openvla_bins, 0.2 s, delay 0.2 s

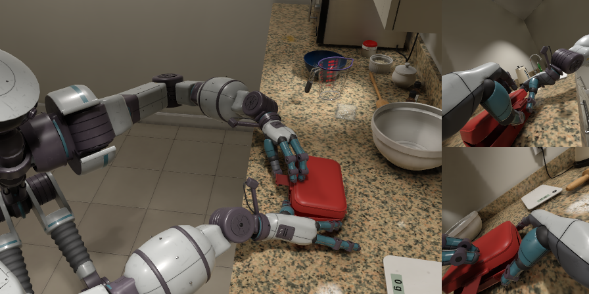R 232 179 1132, 48 -9 87, 83 37 -42, 119, tips 21 -14 152, 30 127 154, 7 189 126. L 177 79 1168, 17 98 -13, -35 19 92, 65, tips 21 -15 153, 30 -100 155, 6 -101 154. Camera 857, 0 -80 -61

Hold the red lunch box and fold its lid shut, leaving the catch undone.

128 128 128 128 128 128 255 128 128 128 128 128 128 128 128 128 127 132 131 130 135 122 139 128 128 128 128 128 128 128 128 128
